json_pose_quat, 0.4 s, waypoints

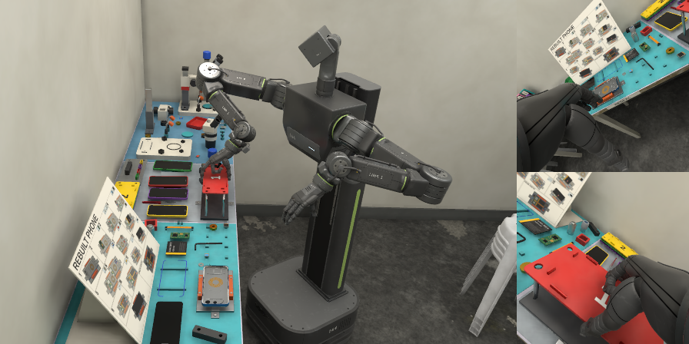R 419 -118 120, 11 17 -98, 93 -38 4, 54, tips 11 -4 104, 17 29 61, 3 96 105, -11 94 100, -16 28 52. L 386 323 206, 0 0 -100, -97 25 0, 81, tips 13 10 103, 18 -89 104, 3 -90 105, -11 -90 102, -24 -88 86. Base. Camera 1209 1214 1016, -52 -71 -48, -83 56 7
{"right": {"position": [0.419, -0.118, 0.120], "rotation": [0.041, -0.824, -0.557, -0.094], "gripper": 0.054, "thumb": [0.011, -0.004, 0.104], "index": [0.017, 0.029, 0.061], "middle": [0.003, 0.096, 0.105], "ring": [-0.011, 0.094, 0.100], "little": [-0.016, 0.028, 0.052]}, "left": {"position": [0.386, 0.323, 0.206], "rotation": [0.000, 0.610, -0.792, 0.000], "gripper": 0.081, "thumb": [0.013, 0.010, 0.103], "index": [0.018, -0.089, 0.104], "middle": [0.003, -0.090, 0.105], "ring": [-0.011, -0.090, 0.102], "little": [-0.024, -0.088, 0.086]}, "base": [0.000, 0.000, 0.000]}

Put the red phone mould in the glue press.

{"right": {"position": [0.418, -0.117, 0.109], "rotation": [0.042, -0.826, -0.554, -0.098], "gripper": 0.039, "thumb": [0.010, 0.015, 0.105], "index": [0.017, 0.029, 0.060], "middle": [0.003, 0.087, 0.106], "ring": [-0.010, 0.086, 0.103]}}
